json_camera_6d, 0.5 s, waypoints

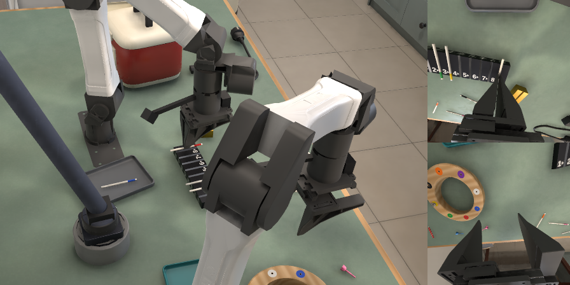R 135 124 930, -7 76 65, -35 -63 70, 75. L -60 2 1159, -4 74 67, -38 -63 67, 3. Camera 809, 7 -75 -66
{"right": {"position": [0.135, 0.124, 0.930], "rotation": [-0.935, 0.176, -0.308, -0.347, -0.629, 0.696], "gripper": 0.075}, "left": {"position": [-0.060, 0.002, 1.159], "rotation": [-0.922, 0.228, -0.313, -0.384, -0.631, 0.673], "gripper": 0.003}}

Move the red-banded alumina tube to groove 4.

{"right": {"position": [0.135, 0.124, 0.930], "rotation": [-0.935, 0.176, -0.307, -0.347, -0.629, 0.696], "gripper": 0.075}, "left": {"position": [-0.036, 0.029, 1.111], "rotation": [-0.926, 0.229, -0.299, -0.375, -0.633, 0.677], "gripper": 0.001}}
